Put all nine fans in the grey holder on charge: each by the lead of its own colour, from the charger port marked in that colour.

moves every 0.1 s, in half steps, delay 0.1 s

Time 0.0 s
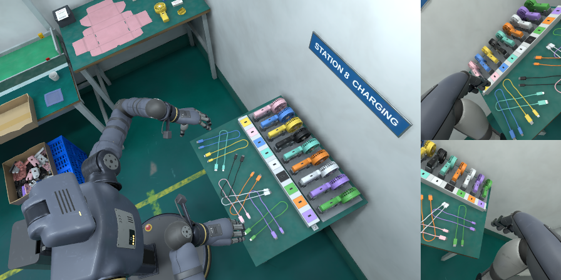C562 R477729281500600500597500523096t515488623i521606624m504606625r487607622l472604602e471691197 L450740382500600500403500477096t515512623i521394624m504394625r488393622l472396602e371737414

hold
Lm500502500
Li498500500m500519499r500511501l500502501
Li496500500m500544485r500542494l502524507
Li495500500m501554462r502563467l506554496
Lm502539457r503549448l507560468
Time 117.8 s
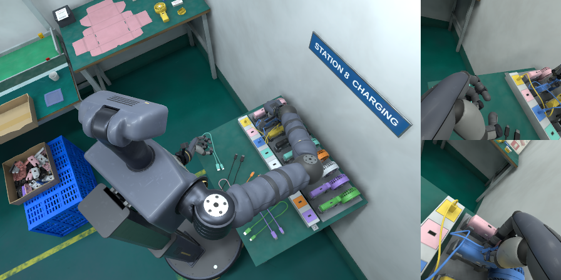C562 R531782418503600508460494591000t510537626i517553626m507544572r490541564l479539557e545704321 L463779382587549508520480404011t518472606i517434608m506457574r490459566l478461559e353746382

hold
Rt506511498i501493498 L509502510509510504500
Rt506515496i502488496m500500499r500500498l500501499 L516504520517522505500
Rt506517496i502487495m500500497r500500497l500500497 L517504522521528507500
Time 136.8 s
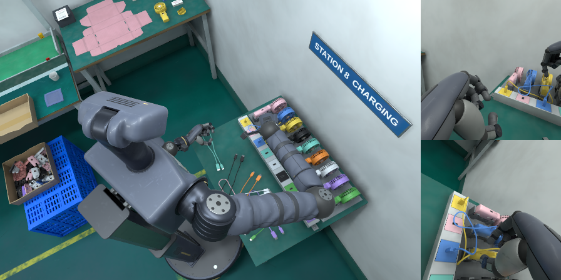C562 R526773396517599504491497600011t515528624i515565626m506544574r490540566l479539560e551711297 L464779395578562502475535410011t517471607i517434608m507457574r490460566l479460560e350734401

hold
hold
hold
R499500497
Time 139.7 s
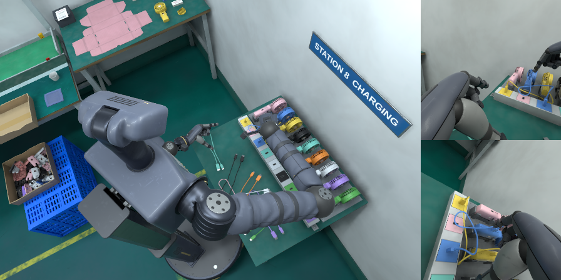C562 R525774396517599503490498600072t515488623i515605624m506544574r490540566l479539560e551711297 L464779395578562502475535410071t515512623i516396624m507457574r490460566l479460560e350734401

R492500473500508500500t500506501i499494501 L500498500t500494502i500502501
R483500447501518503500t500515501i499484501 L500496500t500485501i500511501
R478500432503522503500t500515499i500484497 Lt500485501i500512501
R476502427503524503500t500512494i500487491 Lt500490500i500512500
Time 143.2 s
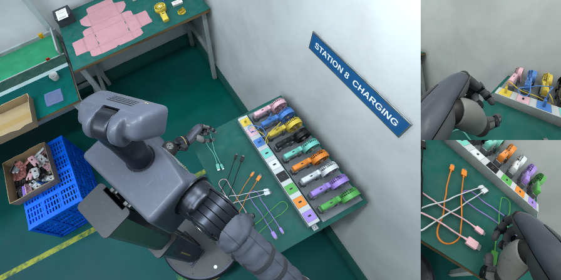C562 R493797297499600502587500549013t517527607i517567608m506544574r490540566l479539560e530719237 L464778395578562502475535410008t515470624i516437625m506456575r490460566l479461560e350734401

R505544504508502506500
R502532505
R496518509
R492506514
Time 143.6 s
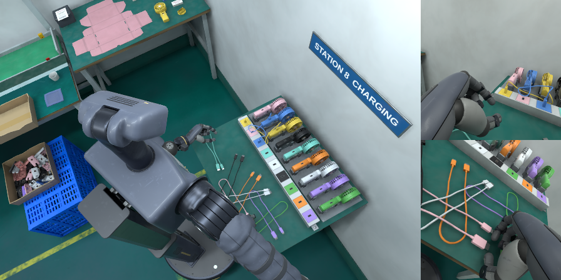C562 R493805299495600508588501548013t517527607i517567608m506544574r490540566l479539560e529721237 L464778395578562502475535410008t515470624i516437625m506456575r490460566l479461560e350734401

R490500518
R490500518
R495502511
R499506502
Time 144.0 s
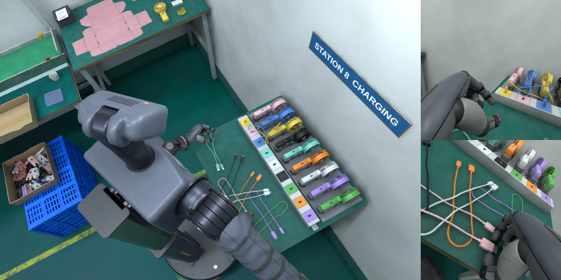C562 R491806302495600508588500548013t517527607i517567608m506544574r490540566l479539560e528724239 L464778395578562502475535410008t515470624i516437625m506456575r490460566l479461560e350734401

hold
hold
hold
Rt501505500i501495500
hold
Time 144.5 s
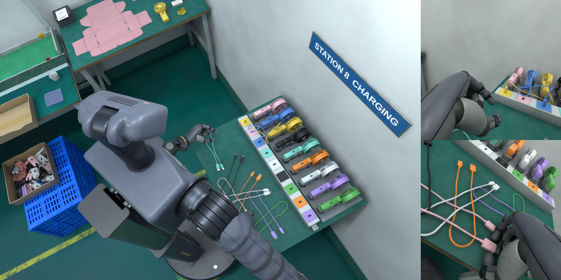C562 R491807303495600508588500548013t517527607i517567608m506544574r490540566l479539560e528725239 L464778395578562502475535410008t515470624i516437625m506456575r490460566l479461560e350734401

Ri500495500
Rt500502500i500495500
Ri501495500
Rt500497500i500499500
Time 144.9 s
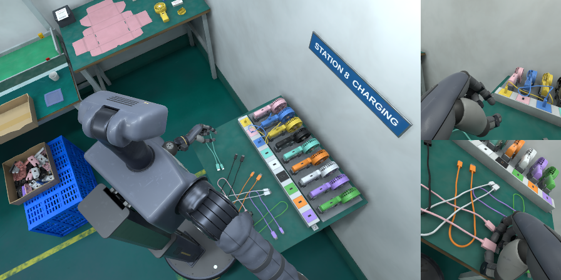C562 R491807303495600508588500548006t518532607i518561608m506544574r490540566l479539560e528725239 L464778395578562502475535410008t515470624i516437625m506456575r490460566l479461560e350734401

Rt500500498i500498498m500500499r500500499l500500499
Rt500504497i500497497m500500497r500500497l500500497
Rt501506498i501496498m500500497l501500497
Rm500500497r500500497
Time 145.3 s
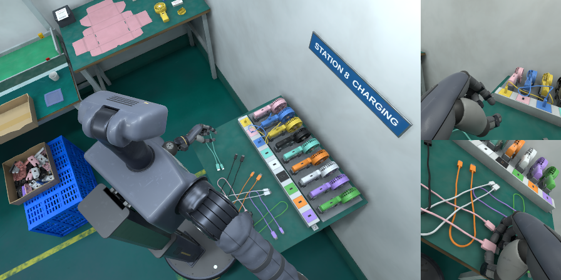C562 R491807302495600508588500548005t518532605i518560607m506544573r490540565l479539558e528725239 L464778395578562502475535410008t515470624i516437625m506456575r490460566l479461560e350734401

Rt500505498i501494498m500500497r500500497l501501498
Rt500505498m500500497r500500497l501500498
Rm500500497r500500497l500500498
Ri501493497m500500497r500500497l500500498
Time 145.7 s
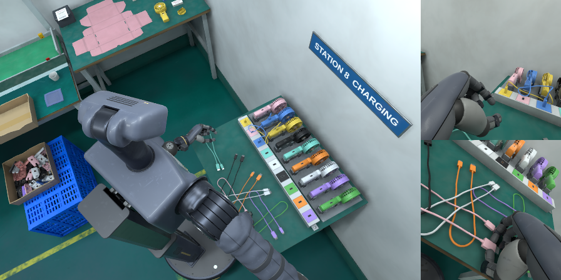C562 R491807302495600508588500548004t518533605i518560608m506544569r490540561l479540555e528725239 L464778395578562502475535410008t515470624i516437625m506456575r490460566l479461560e350734401

hold
R502492505503500497500t500509496i502490495m500500497r500501498l500501498
R503476514508502492500t501514494i503486492m500501498
R503456523514504488500t501512495i503487493m500501498
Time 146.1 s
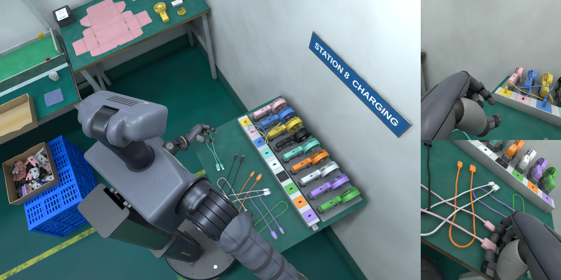C562 R491806303496600509588499548003t518533606i518559608m506544565r491540558l479540553e527725239 L464778395578562502475535410008t515470624i516437625m506456575r490460566l479461560e350734401

R503442529520506484500t501507497i502491495m500501498r499501499l500501499e494510504
R502436536524506480500t500505498i500492495e491516507
R503432538527508477500t501507497i499490494r500501499l500501499e484520506
R506432537528508475500t501509496i501489494r500501499e482522508
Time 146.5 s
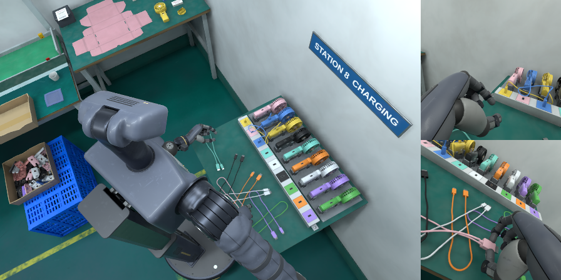C562 R493794310508597522588483544004t518534606i519559608m506545563r490541557l478541552e526727240 L464778395578562502475535410008t515470624i516437625m506456575r490460566l479461560e350734401

R507434535528508475500t501511495i502488493r500502499e481526509
R505438535528508475500t501512494i503486492e475526503
R505438535530508476500t501514493i503485490e464524493
R506438533530508476500i503485491e456522486
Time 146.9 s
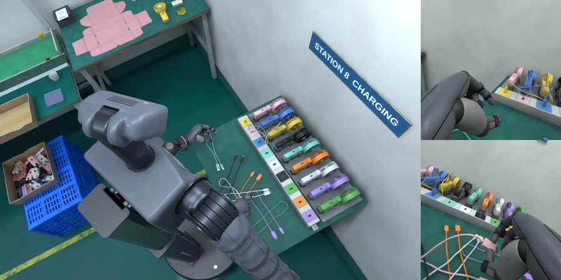C562 R495779318527587541585459532003t518534606i518559608m506545562r490543556l478542551e521732241 L464778395578562502475534410008t515470624i516437625m506456575r490460566l479461560e350734401

R505440530528508475500t501513494e452522484
R505442530528508475500i502485490e452520486
R507442531530508476500e456520492
R507440531530508476500t501511495i502487491e461522501
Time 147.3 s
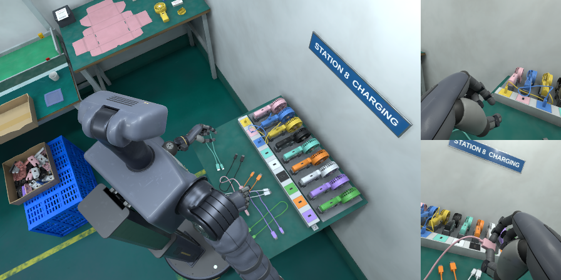C562 R497765326545570555577438516003t518534605i519559608m506545562r490543556l478542551e511737238 L464778395578562502475535410008t515470624i516437625m506456575r490460566l479461560e350734401

R507440531528508475500t502512495i503486491e464524504
R507442531528506475500t501508497i502489493e472524514
R505442528528506475500t501504499i500492495e485524526
R507438529530508476500
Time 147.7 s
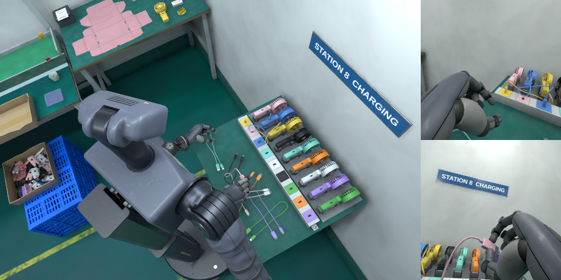C562 R499751333559547565564424497003t518534605i519559608m506545562r490543556l478542551e503742239 L464778395578562502475535410008t515470624i516437625m506456575r490460566l479461560e350734401

R507438529529508477500
R505438530527508477500
R505436528528508475500
R507434529528508475500
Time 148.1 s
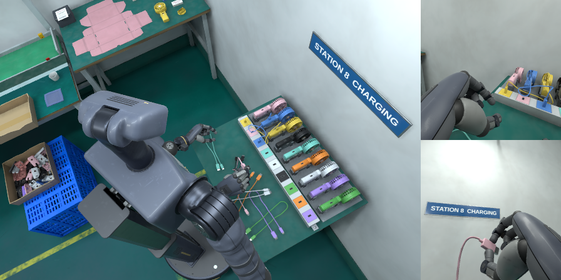C562 R500736340570521568549416476004t519533606i519559608m506545562r490543556l478542551e501747247 L464778395578562502475535410008t515470624i516437625m506456575r490460566l479461560e350734401

R507434529528506475500
R507430529530506476500
R507428529529508477500
R505426528527508477500
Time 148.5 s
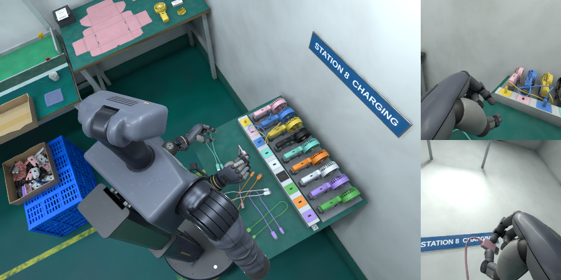C562 R502720346575493566531416455004t519533606i519559608m506545562r490543556l478542551e502752258 L464778395578562502475535410008t515470624i516437625m506456575r490460566l479461560e350734401

R506422526525506476500t500506497
R506420526524506478500t501508497i502490494e524504567
R507420525524506480500t501509496i502489493
R506420522520504484500t501511495i502488492
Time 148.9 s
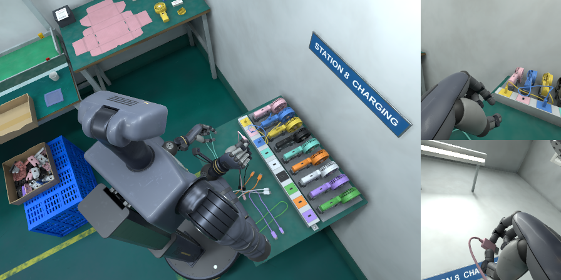C562 R503702352575467557514423438004t518533606i519559608m506545562r490543556l478542551e505754272 L464778395578562502475535410008t515470624i516437625m506456575r490460566l479461560e350734401

R505418519513502490500t501512494i502486491
R503420514507502494500t501514493i503485490
R503426508t501513494
R502436505
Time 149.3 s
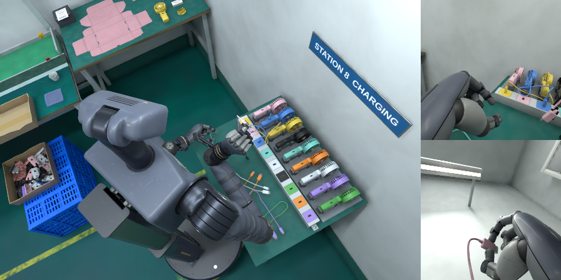C562 R504684356573455551506429430003t518534605i522559608m506545562r490543556l478542551e508754285 L464778395578562502475535410008t515470624i516437625m506456575r490460566l479461560e350734401

R501448503t502513495
R499466502
hold
hold
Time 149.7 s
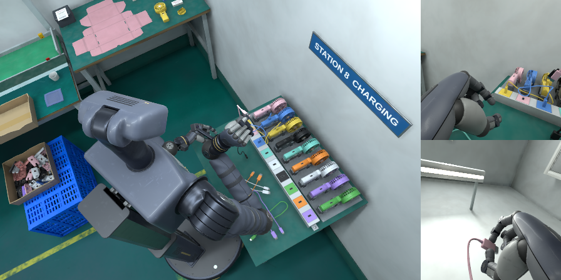C562 R505673357573455551505429430003t518534606i520559608m506545562r490543556l478542551e508753292 L464778395578562502475535410008t515470624i516437625m506456575r490460566l479461560e350734401

R501500498t502511496i501486491
Rt502506498i500490494
Rt501504499i500492495
Ri501493495
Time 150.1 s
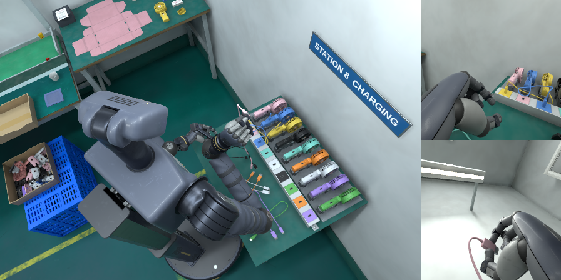C562 R505672357573455551505429430004t519533606i519559608m506545562r490543556l478542551e508753292 L464778395578562502475535410008t515470624i516437625m506456575r490460566l479461560e350734401

Rt500505498
hold
hold
hold
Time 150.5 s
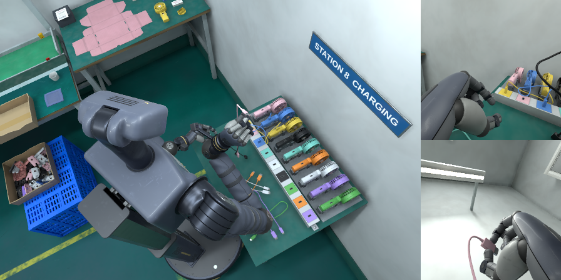C562 R505672357573455551505429430004t519533607i518559607m506545562r490543556l478542551e508753292 L464778395578562502475535410008t515470624i516437625m506456575r490460566l479461560e350734401

hold
hold
hold
hold
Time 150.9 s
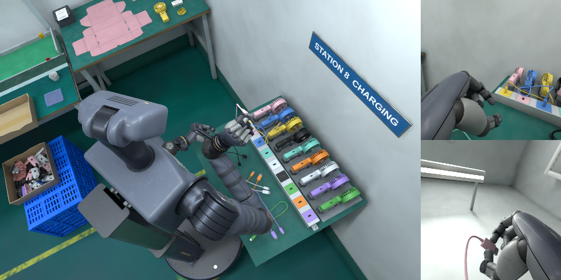C562 R505672357573455551505429430004t519533607i518559607m506545562r490543556l478542551e508753292 L464778395578562502475535410008t515470624i516437625m506456575r490460566l479461560e350734401

hold
hold
hold
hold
